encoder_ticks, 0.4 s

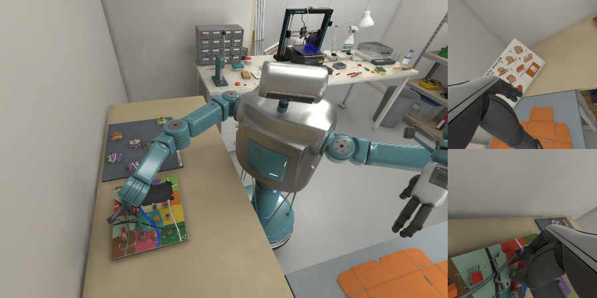R joints 103 13 -85 37 53 -108 116, 685 -295 842, 0 2 -100, -13 -99 -2, 4, tips 16 33 124, 16 58 125, 6 45 64. L joints 65 106 3 115 111 -96 25, 360 421 1127, 0 0 -100, -100 0 0, 96, tips 15 12 123, 21 -106 124, 4 -106 125. Torso joints 158. Base. Camera 863 223 1578, -62 -40 -68, -58 81 5
3218,2199,1081,2474,2654,817,3372,4,16,33,124,16,58,125,6,45,64,2786,3258,2080,3360,3312,952,2334,96,15,12,123,21,-106,124,4,-106,125,158,0,0,2048

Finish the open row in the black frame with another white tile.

3207,2198,1082,2474,2650,826,3377,0,16,39,123,17,53,124,6,45,64,2786,3258,2079,3360,3312,952,2334,96,15,12,123,21,-106,124,4,-106,125,158,0,0,2048
